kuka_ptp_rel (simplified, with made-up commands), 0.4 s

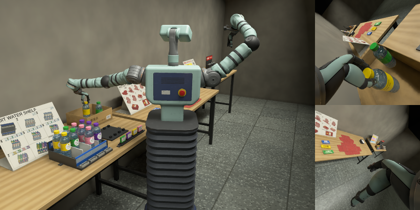R joints 7 130 22 86 152 -94 41, 382 -408 612, 0 0 -100, 100 0 0, 81, tips 13 -10 103, 18 89 104, 3 90 105. L joints 52 53 111 38 13 -126 -67, 340 692 158, 0 -1 -100, -87 50 -1, 21, tips 13 -21 105, 18 -55 105, 4 -54 105. Torso joints 375. Base. Camera -1565 -8 759, 95 6 -30, 7 -100 0

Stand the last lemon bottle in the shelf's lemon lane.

R: PTP_REL {A1 0.15, A2 -0.12, A3 -0.06, A4 0.05, A5 -0.04, A6 -0.10, A7 0.05}
L: PTP_REL {A1 11.38, A2 -3.15, A3 -0.20, A4 19.87, A5 -2.89, A6 -9.96, A7 6.97}
L: GRIP(6.1)
